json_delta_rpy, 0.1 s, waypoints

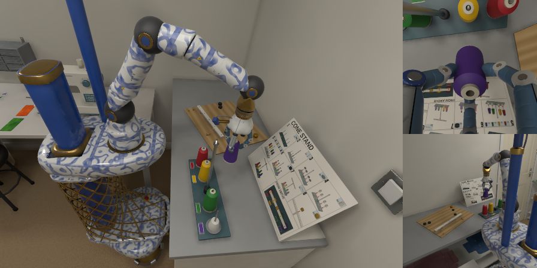R 503 -143 1079, -1 2 -100, 56 83 1, 38, tips 0 -27 146, 24 14 146, -23 13 146. Base. Camera 274 -671 1603, 13 74 -66, 99 -10 9

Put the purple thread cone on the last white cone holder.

{"arm": {"position": {"x": -7.8, "y": -79.6, "z": 20.0}, "rotation": {"roll": -0.5, "pitch": -0.4, "yaw": 3.0}, "grip": 0.16, "thumb": {"thumb_x": 0.0, "thumb_y": 12.5, "thumb_z": -4.9}, "index": {"index_x": -15.8, "index_y": -9.3, "index_z": -6.9}, "middle": {"middle_x": 14.3, "middle_y": -9.4, "middle_z": -7.0}}, "base": {"forward": 0.3, "left": 0.0, "turn_left": 0.0}}
